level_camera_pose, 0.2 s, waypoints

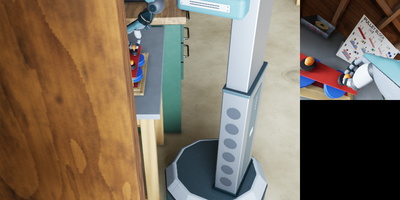R -125 871 1468, 0 100 -1, -94 1 34, 10, tips 15 33 124, 23 57 125, 6 59 125. Base. Camera 1847, -4 63 77, 100 6 0
R469718617500600499406501534010t500500500i500500500m500500500 B500500500

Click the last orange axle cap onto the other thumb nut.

R469718617500600499406501535000t501510497i500495499m500495498 B501500501
